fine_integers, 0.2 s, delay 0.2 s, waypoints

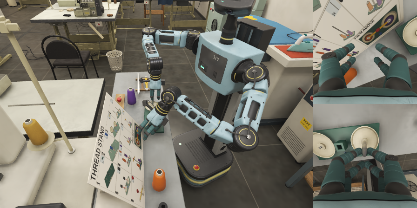R 380 -113 97, -1 0 -100, -49 -87 0, 8, tips 18 -13 130, 19 11 131, -19 5 130, -19 -6 130. L 542 141 131, 47 -10 -88, -79 -49 -37, 46, tips 19 31 131, 19 -31 131, -19 -31 131, -19 31 131. Base. Camera 725 631 754, -32 -68 -66, -91 42 1
37979,-11346,9671,-30406,7892,104,788,1824,-1262,13044,1857,1145,13098,-1857,526,13035,-1857,-594,13020,54198,14063,13094,-24869,14869,-6917,4582,1892,3106,13121,1857,-3096,13122,-1857,-3107,13108,-1857,3089,13097,0,0,0

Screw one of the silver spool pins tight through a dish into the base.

38470,-10708,9725,-28137,13948,122,0,1826,-20,12561,1857,-916,12114,-1857,-1063,12166,-1857,967,12155,54236,14152,13066,-24832,15064,-6868,4578,1892,3128,13123,1857,-3069,13084,-1857,-3059,13103,-1857,3076,13105,-9,4,1
